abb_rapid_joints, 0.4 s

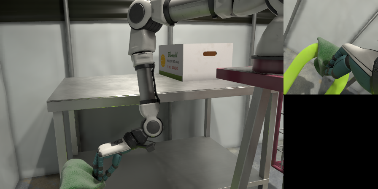R joints 52 86 7 108 -43 -63 -17, 723 -350 506, 37 1 -93, 93 1 37, 0, tips 18 37 124, 22 52 126, 8 51 126, -13 47 121. Camera 745 316 921, -24 -95 -21, -97 25 -2
MoveAbsJ [52.3,86.0,7.2,107.6,-43.2,-62.8,-17.1], vmax, fine, tool0;
g_MoveTo 0.2;
Set_thumb [18.3,36.5,124.5];
Set_index [21.9,52.3,126.3];
Set_middle [8.4,51.2,125.6];
Set_ring [-12.5,46.8,121.2];

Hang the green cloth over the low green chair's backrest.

MoveAbsJ [51.8,88.9,7.1,104.2,-43.2,-62.4,-16.8], vmax, fine, tool0;
g_MoveTo 0.0;
Set_thumb [21.1,79.1,99.8];
Set_index [18.7,25.2,111.7];
Set_middle [4.9,39.0,118.3];
Set_ring [-12.5,46.7,121.1];
